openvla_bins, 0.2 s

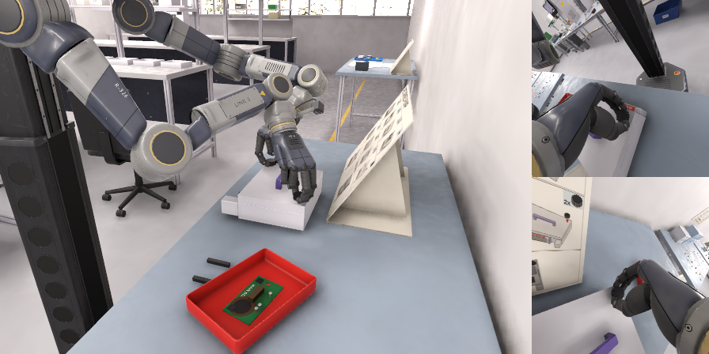R 75 38 789, 0 91 41, 39 38 -84, 18, tips 15 30 124, 24 62 126, 7 64 125, -10 43 56, -22 42 51. L 15 -47 973, -1 91 41, 88 -19 44, 18, tips 15 -30 124, 23 -63 125, 6 -63 125, -10 -42 56, -22 -42 51. Base. Camera 447, 1 -91 -42

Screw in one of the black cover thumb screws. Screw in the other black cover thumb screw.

128 128 128 129 122 125 8 126 115 133 129 135 131 128 134 131 128 128 128 128 128 128 128 128 129 128 121 125 8 127 142 134 129 122 131 128 121 131 128 128 128 128 128 128 128 128 128
